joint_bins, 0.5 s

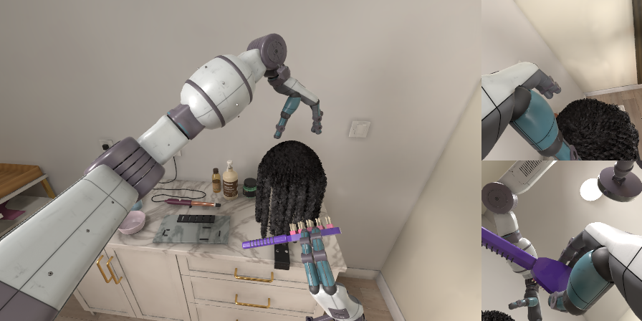R joints 16 47 -40 119 33 63 -56, 498 -126 363, 81 19 56, -58 40 71, 53, tips 21 20 153, 30 93 154, 6 94 154. L joints 96 12 -53 72 79 -85 -12, 789 -114 519, 0 -1 -100, -40 91 -1, 119, tips 21 13 152, 30 -130 154, 6 -130 155. Torso joints 543. Base. Head 6 29. Camera 152 9 749, 87 9 -48, 10 -100 0

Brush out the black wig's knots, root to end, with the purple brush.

116 149 138 147 184 111 157 82 128 128 128 128 128 128 128 128 128 128 128 128 128 128 128 128 255 128 128 128 128 128 128 128 128 128 128 128 128 128 128 128
